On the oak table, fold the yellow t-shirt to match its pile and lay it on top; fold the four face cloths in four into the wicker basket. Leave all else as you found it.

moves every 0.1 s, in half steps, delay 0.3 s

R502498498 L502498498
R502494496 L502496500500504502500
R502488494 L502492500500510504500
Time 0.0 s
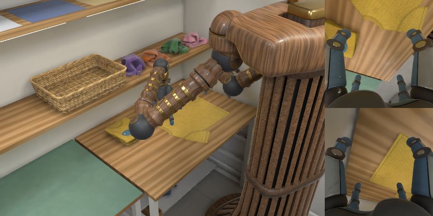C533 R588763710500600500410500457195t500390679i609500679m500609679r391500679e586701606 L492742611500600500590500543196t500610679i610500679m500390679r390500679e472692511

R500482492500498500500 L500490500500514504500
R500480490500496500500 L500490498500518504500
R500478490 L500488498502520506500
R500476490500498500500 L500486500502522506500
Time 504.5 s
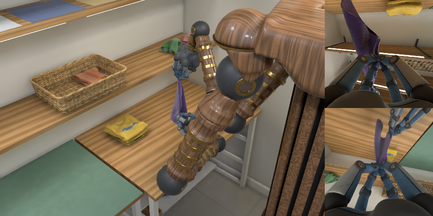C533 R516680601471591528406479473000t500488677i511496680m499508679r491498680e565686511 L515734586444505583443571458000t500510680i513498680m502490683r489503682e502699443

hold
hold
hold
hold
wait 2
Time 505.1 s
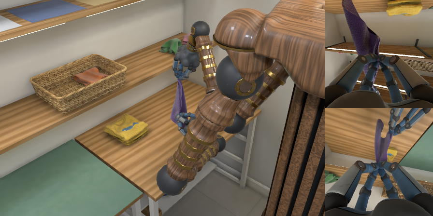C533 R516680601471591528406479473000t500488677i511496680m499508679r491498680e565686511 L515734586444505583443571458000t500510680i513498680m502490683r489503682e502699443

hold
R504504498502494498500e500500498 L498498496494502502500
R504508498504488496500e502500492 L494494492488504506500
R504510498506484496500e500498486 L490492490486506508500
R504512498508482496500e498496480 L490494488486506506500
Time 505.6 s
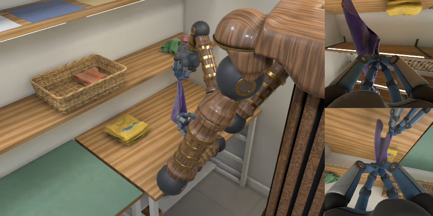C533 R516680601471591528406479473000t500488677i511496680m499508679r491498680e565686511 L515734586444505583443571458000t500510680i513498680m502490683r489503682e502699443

R504514498508482494500e498494478 L488492488484506508500
R504514498508480492500e498494480 L488490488482508508500
R504516498508478492500e500496480 L486490486480508510500
R504518498508478494500e502496480 L486490486480508510500
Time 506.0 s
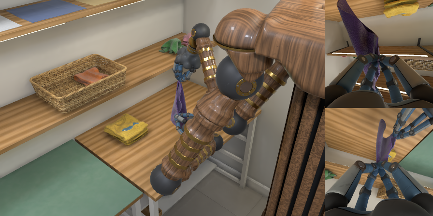C533 R516683601471591529409483462000t500489677i511496680m499508679r491498680e566686507 L513733584447511584439564453000t500510680i513498680m502491683r489503682e495696441

R506520500510476492500e506500484 L484490486478510510500
R506520498510474492500e516510496 L484490486476510510500
R506520498510474492500e528522508 L484488484476510512500
R506520500510472492500e534526514 L484488486476510512500
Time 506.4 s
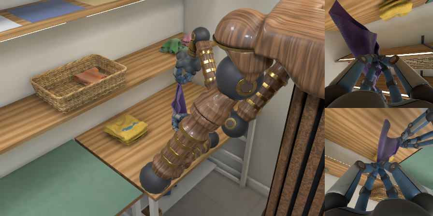C533 R516687601471591529416490446000t500488677i511496680m499508679r491498680e566686503 L509732581451520585432552449000t500510680i513498680m502491683r489503682e487691439

R508522500510470490500e536526518 L482488486474510512500
R506524500510470490500e538528518 L480486484472510512500
R506524498512470492500e540528516 L480486482472510512500
R506524498512470492500 L480488484472510514500
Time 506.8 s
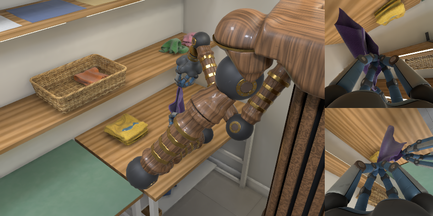C533 R517692601471591531429501430000t500488677i511496680m499508679r491498680e572690503 L505730577456531584424536446000t500510680i513498680m502491683r489502682e476683438

R506524498510470492500 L482488484472512514500
R506524500510468492500 L480486484472512512500
R508524500512468490500 L482486484472512512500
R508524500512470490500e540518520 L482488484472510514500
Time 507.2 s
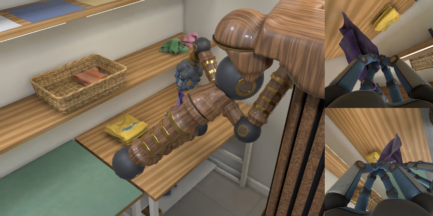C533 R517697601470590532447512416000t500489677i511496680m498508679r491497680e582696507 L501728574459544579417517447000t500510680i513498680m502491683r489502682e465673440

R506524498510470492500e536516518 L482488484474510514500
R506524498510470492500e538516520 L482488484474510512500
R506522498510470492500e538514522 L482488484472510512500
R506522498510470492500 L482488486472510512500
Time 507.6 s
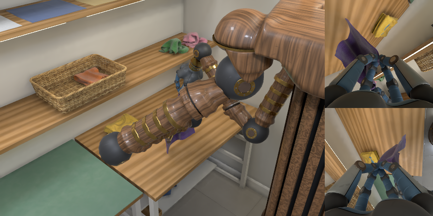C533 R518703601470590533470524408000t500489677i511497680m498508679r491497680e592701512 L496726570460556572412498453000t500510680i513499680m502491683r489502682e456661444

R506522500510472492500 L484488486474510510500
R506522500510474492500 L486490486476510510500
R506518498508476492500 L486490488478508510500
R506518498508476494500 L486490488478508510500
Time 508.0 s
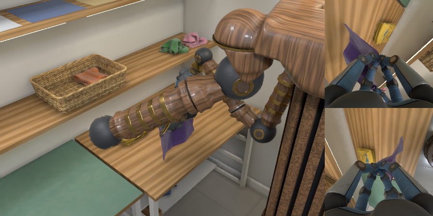C533 R519708600468589533494532406000t500489677i511497680m498508679r491497680e602705517 L491724566460566563409481463000t500510680i513499680m502491683r489502682e449649450

R506516500508478494500 L486490488480508510500
R506516500508478494500 L488492488480508510500t500465474
R504514498506480494500 L490494490482506508500
R504514498506482496500 L490494492484506508500
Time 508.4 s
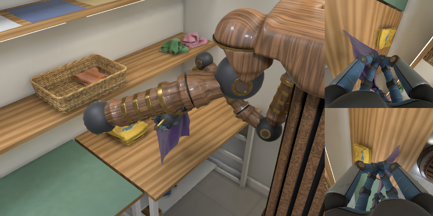C533 R519713600468589533514539409000t500489677i511497680m498508679r491497680e610707522 L488722563459573554409469474000t500510680i512499680m502491683r489502682e445639456

R506512500506484496500 L490494490484506508500
R506510500506488496500 L492492492486504506500
R504506502504494498500
hold
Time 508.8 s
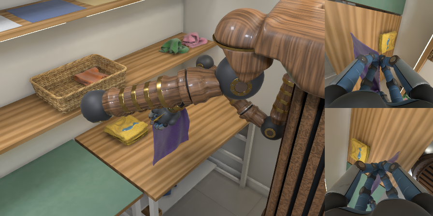C533 R519716600467589532530542414000t500489677i511497680m498509679r490497680e616708525 L485721560457577547410460483000t500510680i512499680m502491683r489502682e444631461

R506498500500500500500 L500498496
R506498500
hold
hold
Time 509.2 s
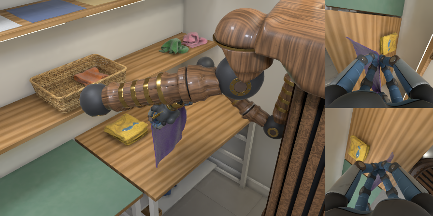C533 R519718600466588532536544418000t500489677i511497680m498509679r490497680e618708527 L483720559456579543411457488000t500509680i512499680m502491683r489502682e443628463

hold
hold
hold
hold
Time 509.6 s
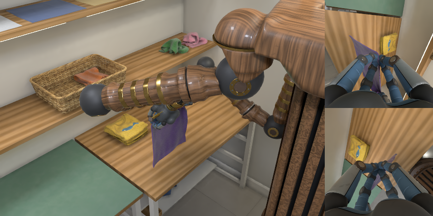C533 R519718600466588532536544418000t500489677i511497680m498509679r490497680e619708527 L483720559456579543411457488000t500509680i512499680m502491683r489502682e443628463

hold
hold
hold
hold
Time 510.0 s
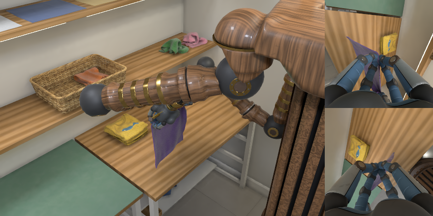C533 R519718600466588532536544418000t500489677i511497680m498509679r490497680e619708527 L483720559456579543411457488000t500509680i512499680m502491683r489502682e443628463

hold
hold
hold
hold
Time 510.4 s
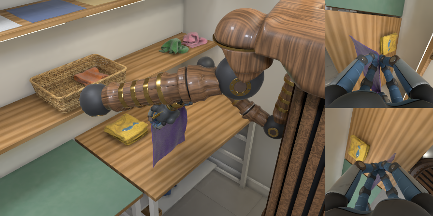C533 R519718600466588532536544418000t500489677i511497680m498509679r490497680e619708527 L483720559456579543411457488000t500509680i512499680m502491683r489502682e443628463

hold
hold
hold
hold
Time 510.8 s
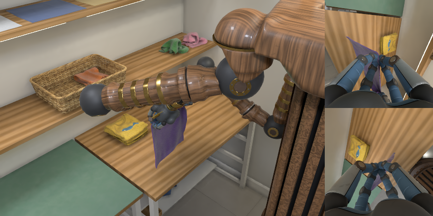C533 R519718600466588532536544418000t500489677i511497680m498509679r490497680e619708527 L483720559456579543411457488000t500509680i512499680m502491683r489502682e443628463

hold
hold
hold
hold
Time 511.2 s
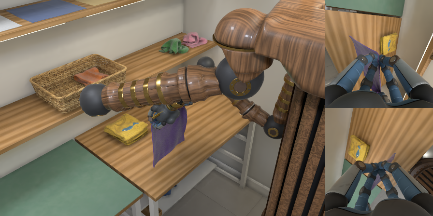C533 R519718600466588532536544418000t500489677i511497680m498509679r490497680e619708527 L483720559456579543411457488000t500509680i512499680m502491683r489502682e443628463

hold
hold
R516498488 L510498484
R528498474 L522498472
